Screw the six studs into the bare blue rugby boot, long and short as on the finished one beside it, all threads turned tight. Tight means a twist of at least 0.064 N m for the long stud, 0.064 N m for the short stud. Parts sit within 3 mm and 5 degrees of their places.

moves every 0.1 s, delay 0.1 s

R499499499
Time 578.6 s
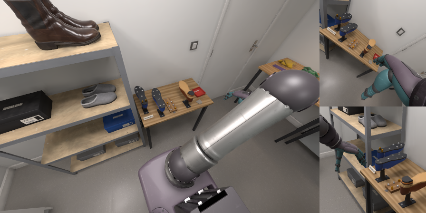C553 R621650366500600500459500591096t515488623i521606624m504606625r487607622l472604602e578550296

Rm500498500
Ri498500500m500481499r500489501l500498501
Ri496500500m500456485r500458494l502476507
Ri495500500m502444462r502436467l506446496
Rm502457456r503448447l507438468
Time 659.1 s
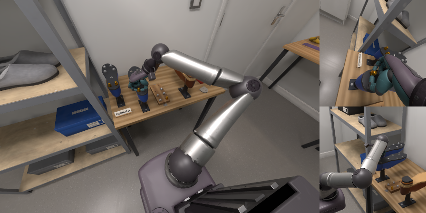C553 R476614361500600500400500505007t517531606i518561609m506544574r490540566l479539559e583576326

R502499499500535500500t501507496i502493495m501500497r500500497l500500497
R502499499500553500500t501508496i502492495e491430437
R502499498501562500500t501508497i502490495m500500497r500500497
R502499498501564501500t500507498m500500497r500500497l501501498
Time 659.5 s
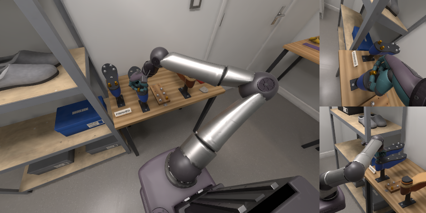C553 R476614361501600499409501541005t518533605i519561608m507544571r490540563l479539557e582566316

R501499498501564501500i501489495m500500497l501501498e427416416
R501500498501563501500m500500497r500500497l501501498
R501500498501566501500m500500497l500500498
R501501498501569500500m500500497r500501497l500500498
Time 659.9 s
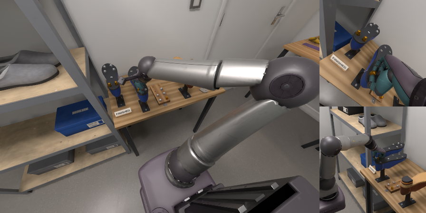C553 R477614361500600499457501590004t518533606i518561609m506544567r490540560l479540554e564538290

R501500498501569500500
R501500498501567500500m500500497r500501498l500501498e380493453
R500500498501558500500t500505498i501493496m500500499l500500499
R500501498501539500500t500501499i500498499m500500501r500500501l500500501
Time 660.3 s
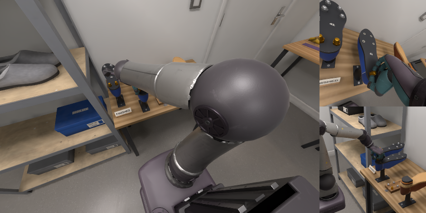C553 R477614360500600499522501598005t518533606i518560609m506544565r490541558l479541552e527528271

Rt500499500i500502500
R501500499500508500500t500496501i499504500
R501500500t500494501i499507500m500500501r500500501
Rt500493501m500500505r500499504l500500502
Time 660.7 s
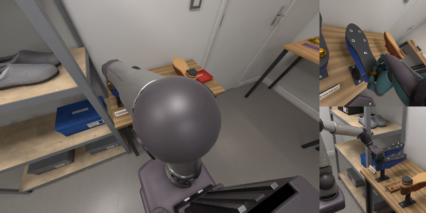C553 R477614360500600500554500584008t518530607i518563609m506544565r490541559l478541553e509530266

Rt500498499i500503499m500500506
Rt500500499i500500499m500500506r500500504
Rm500500504r500501504l500500502
R501499500500494500500m500500503e514497504
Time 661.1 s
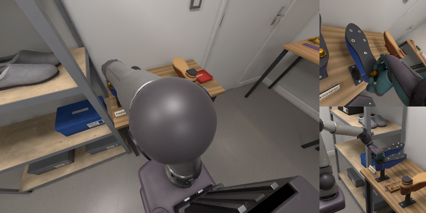C553 R477614360500600500554500584014t518527606i517567608m506544572r490540563l478541555e508530265

R502499500500475500500r500500502
R502499501500455500500l500500502
R502500501500440500500
R501501501500433500500l501499503e616511547
